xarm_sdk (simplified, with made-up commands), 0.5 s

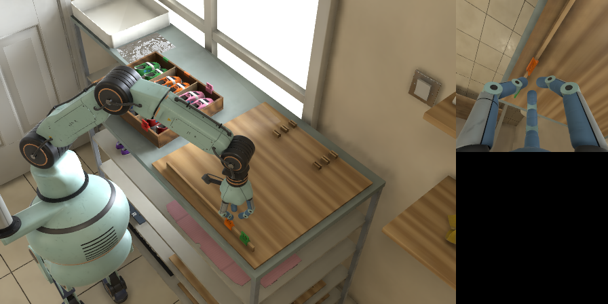R -541 -326 911, 1 -1 -100, 1 -100 1, 18, tips 0 -17 146, 15 8 146, -15 8 146. Base. Camera -1265 308 2144, 54 -45 -71, -63 -77 1
arm.set_servo_cartesian([-540.9, -326.2, 910.7, 179.7, -0.8, 0.5])
arm.set_gripper_position(108)
arm.move_thumb(0.0, -16.9, 146.3)
arm.move_index(15.0, 8.5, 146.1)
arm.move_middle(-14.7, 8.5, 146.4)
base.move(0.0, 0.0, 0.0)

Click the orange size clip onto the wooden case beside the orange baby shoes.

arm.set_servo_cartesian([-548.2, -321.9, 906.0, 179.8, -0.5, 0.5])
arm.set_gripper_position(106)
arm.move_thumb(0.0, -17.0, 146.3)
arm.move_index(15.4, 8.9, 146.0)
arm.move_middle(-14.4, 8.2, 146.2)
base.move(-0.1, 0.0, 0.0)
